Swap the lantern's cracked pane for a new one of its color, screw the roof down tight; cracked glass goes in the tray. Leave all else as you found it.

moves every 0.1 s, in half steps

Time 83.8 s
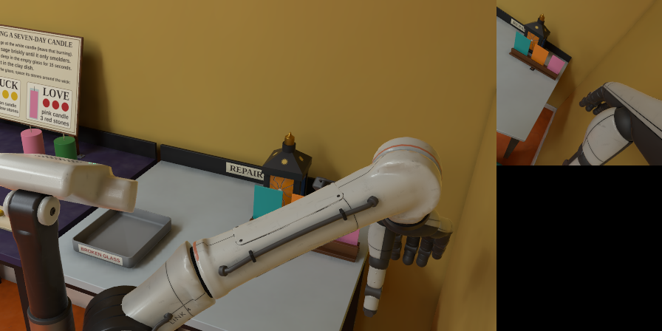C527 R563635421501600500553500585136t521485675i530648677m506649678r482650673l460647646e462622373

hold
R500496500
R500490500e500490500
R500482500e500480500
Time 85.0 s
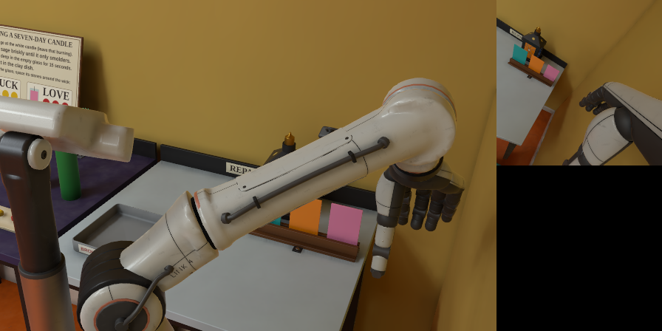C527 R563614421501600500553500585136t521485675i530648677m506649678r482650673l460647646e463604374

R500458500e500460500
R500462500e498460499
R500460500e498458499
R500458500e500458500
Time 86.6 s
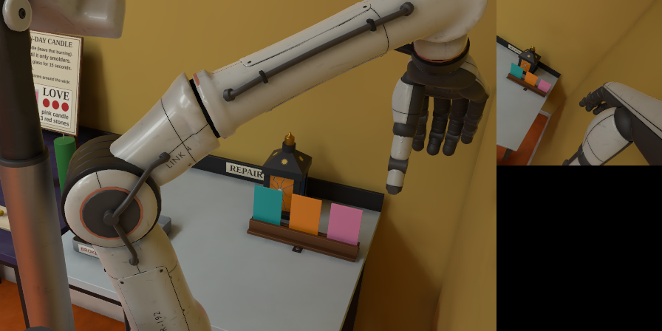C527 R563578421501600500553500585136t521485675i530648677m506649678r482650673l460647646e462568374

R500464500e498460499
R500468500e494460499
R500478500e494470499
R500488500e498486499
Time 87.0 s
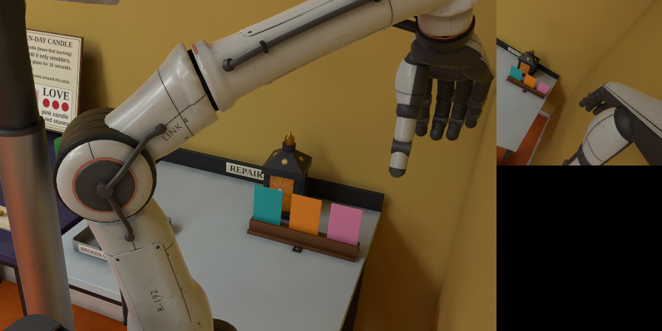C527 R563572421501600500553500585136t521485675i530648677m506649678r482650673l460647646e462560373

hold
hold
hold
hold
B501503500
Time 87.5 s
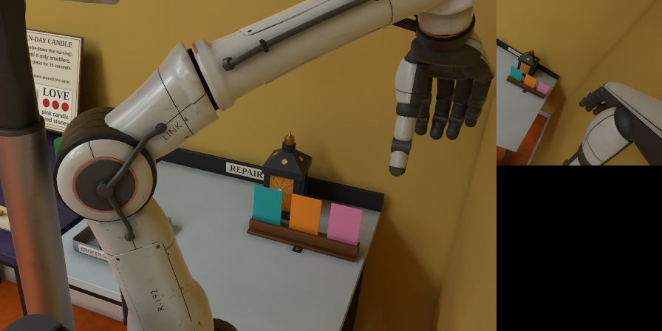C527 R563572421501600500553500585136t521485675i530648677m506649678r482650673l460647646e462560373

B504513500
B508527500
B511540500
B514549500
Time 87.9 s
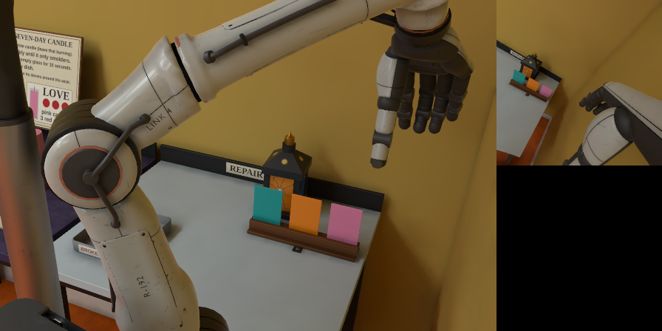C527 R558572427500600500553500585136t521484675i530648677m506649678r482650673l460647646e454560382

B515554500
B515553500
B513546500
B511536500
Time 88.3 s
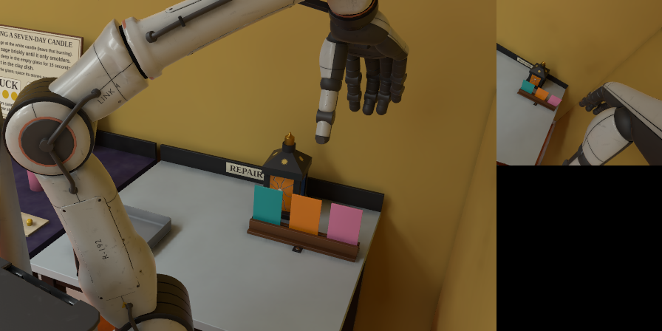C527 R539572447501600499553500585136t521484675i530648677m506649678r482650673l460647646e438560399

R504500495 B507523500
B503510500
hold
hold
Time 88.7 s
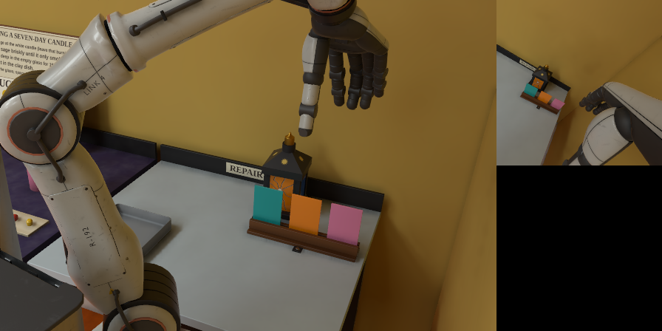C527 R535572452501600499553500585136t521484675i530648677m506649678r482650673l460647646e434560404

hold
hold
hold
hold
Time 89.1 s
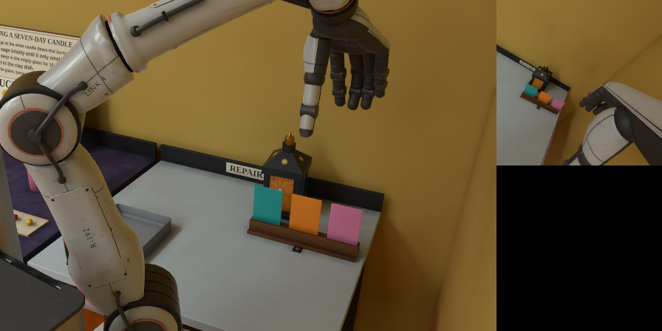C527 R535572451501600500553500585136t521484675i530648677m506649678r482650673l460647646e434560404

hold
Rm500498500
Ri497500500m500479499r500489502l500498501
Ri494500500m500443482r500447494l502472509
Ri493500499m502424449r502413457l508428497
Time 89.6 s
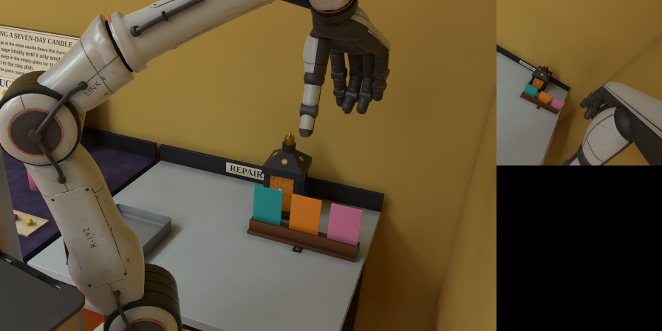C527 R535572451501600500553500585128t521485675i527648677m505621674r482629674l461639650e434560404

Ri495500499m503441434r504427428l510414459
Rm503474450r502466438l507444433
Rr501494470l502482449
Rm500499494l500501476
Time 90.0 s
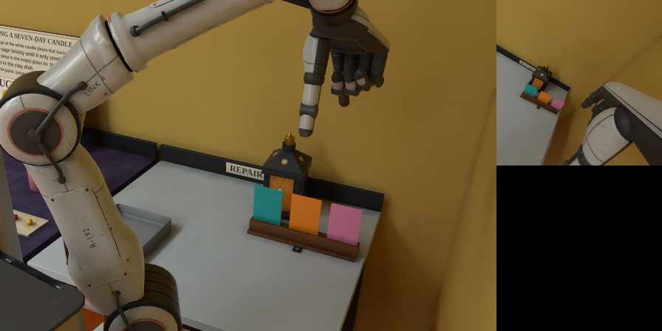C527 R535572451501600500553500585099t521484675i522648676m509562607r485556601l470554590e434560404

Rr501500497l500502494
Rr501500497l501501496
Rr500500497
Rr500500497
hold
Rr500501498
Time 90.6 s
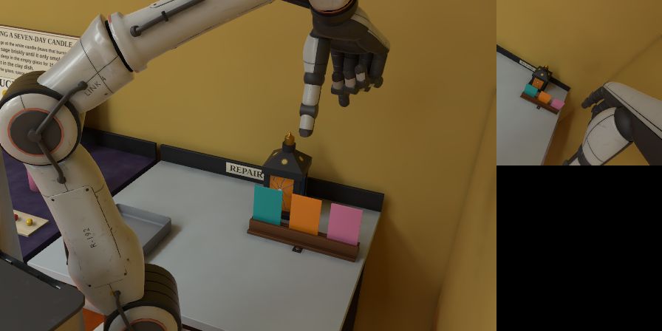C527 R535572451501600500553500585099t521484675i522648676m508562606r486556595l470555585e434560404

Rr500501498
hold
R501504507t500504501i500488502
R501512527500498500500t500510501i500483502
R499522550t500512501i500483501
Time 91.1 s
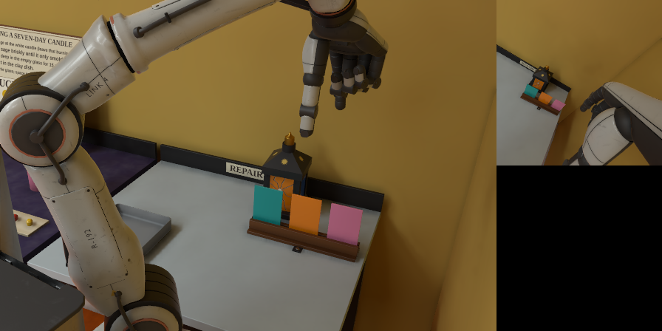C527 R535574455501600499552500585085t522492677i522634678m508562606r486557594l470555585e434560403

R500532572500496500500t500513500i500487500
R501540589t500512500i500487500
R501542595503496499500t500513500i500486500
R501542595503496499500t500513500i500487500
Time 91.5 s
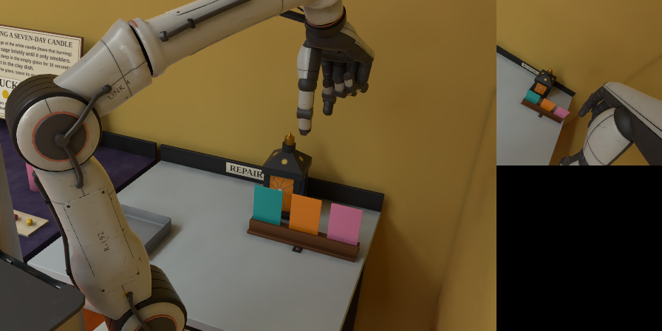C527 R535583475500600499550501587060t522508677i522616678m508562606r486557594l470555585e440559398

R500542597503496499500t500512500i500488500
R500544597503494499500t500511500i500488500
R501544595t500511500i500496500
R501542595504496500500t499510500i499496500
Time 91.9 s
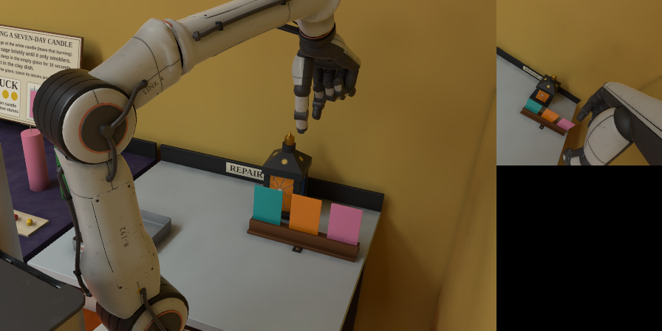C527 R535592496500600498547502588040t522522677i522605678m508562606r486557594l470555585e449557399

R501542595504496500500t500510500i499497500
R500544597504496500500t500506499i500490499m500500498r500500498l500500499
R501542595503496499500t500499500i500499500m501500500r500500499l500501500
R501540593503496499500t500501500i500499500l500500501
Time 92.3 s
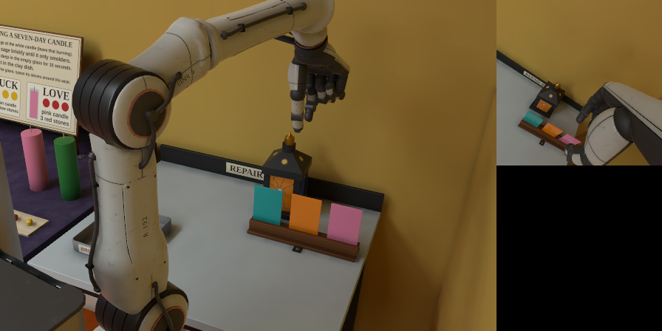C527 R535601518500600498543502590032t521528676i522601678m509562605r486557593l470556584e459556407

R502542596505494498500t501517497i501485497m500500498r500501498l500500498
R501542593505494498500t500501500i500501500m499500500r500500501l500499500
R501542593503496499500t500498501r500500501
R502542596503496499500m500500502l500500501
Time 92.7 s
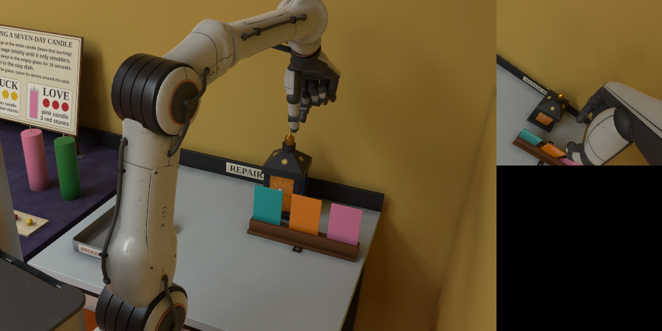C527 R535611539500600498540502592028t521531676i522601678m509562605r486557594l470555584e468557420

R502542596504496500500
R501542595504496500500
R501540593504496500500
R500540592504496500500
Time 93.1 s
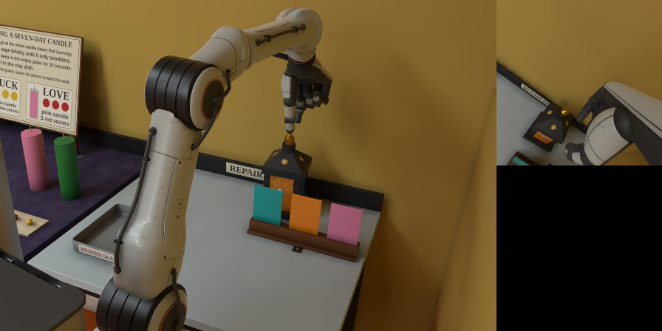C527 R535621560500600499537502593030t521531677i522602678m509562606r486557594l469555584e477561436

R501538589503496499500
R502534578
R502526558504498500500
R501514536
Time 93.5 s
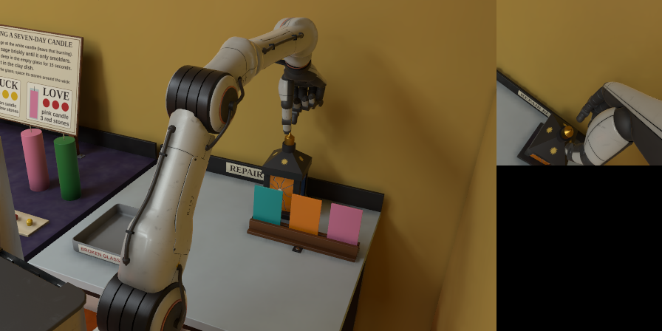C527 R535628576499600498534502594030t521531677i522602678m509562606r486557594l469555584e482569451

R502502514
hold
R502498496
hold
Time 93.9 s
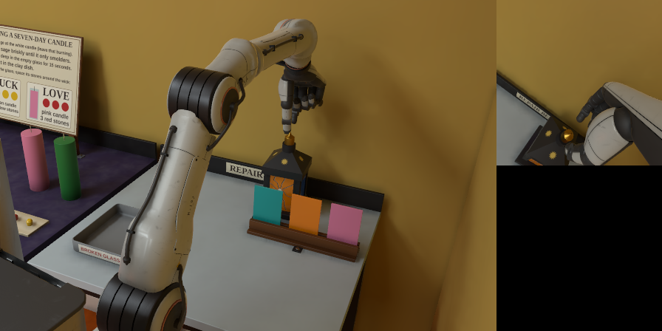C527 R536628577500600500534500594030t521531677i522602678m509562606r486557594l469555584e483570452

hold
hold
R502496496
R502496495
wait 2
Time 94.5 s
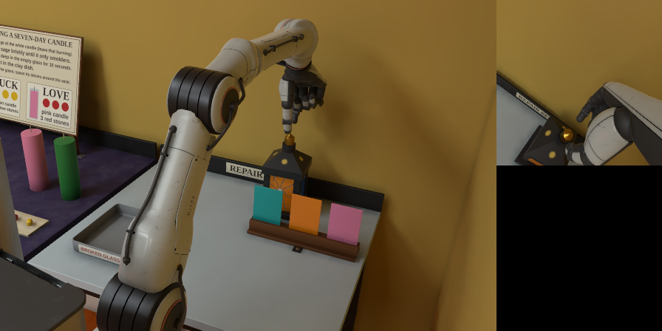C527 R536628577500600500535500594030t521531677i522602678m509562606r486557594l469555584e482569452

R501500498500508500500t500503500
R501502498500520500500t500505500i499496500
R500506500501532498500
R502508501499542497500i500496500
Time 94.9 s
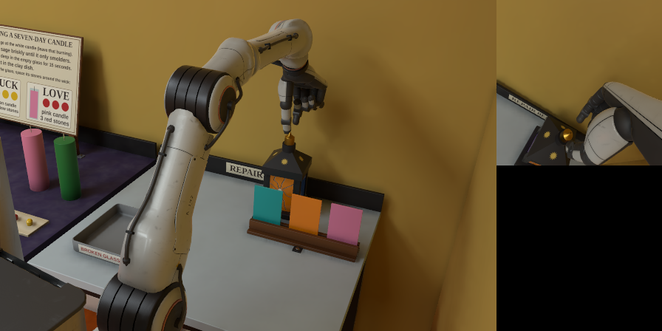C527 R536629577500600500548500588024t521535677i521600678m509562605r486557594l469555584e481569452

R502512501498552499500t500504499
R501512503498558499500t500512497i501490498m500500497r500501497l501501497
R501514503499558497500t500502500i500499500m500501500r499500500l501500500
R501514503499560497500t500506499i500493499m500500498r500500498l501500499
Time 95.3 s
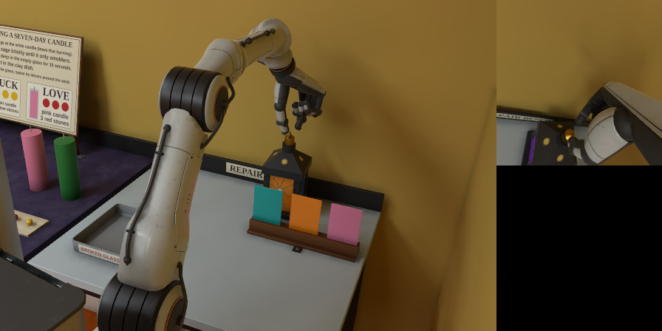C527 R537632578499600500579500561013t522543675i522594677m509562604r486557592l470556583e478571456

R502516501498560499500t500493501i499504501m500500502r500500502l500500502
R501520498498558499500r500500501l500500501
R501522498496558498500t500494501
R499520497496558498500i500501500
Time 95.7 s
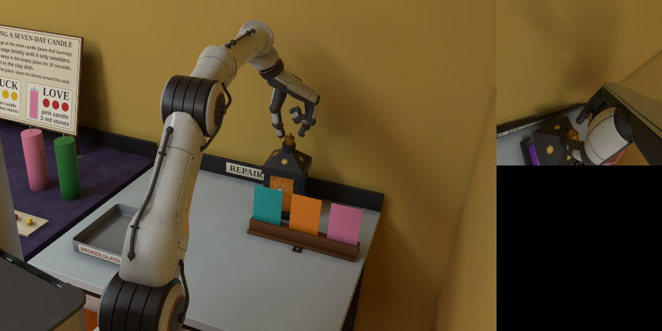C527 R537636579500600501598500520021t521537676i521597678m509562605r486557594l470556584e477579467

R499518497498552499500
R499516497498544499500
R499512497497532501500
R499510497497522501500
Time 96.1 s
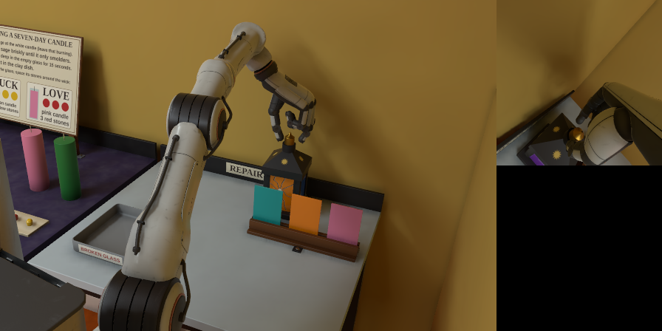C527 R537639579501600501599500489022t521536676i522597678m509562605r486557594l470556584e478591478

hold
R500500496497502501500
hold
hold
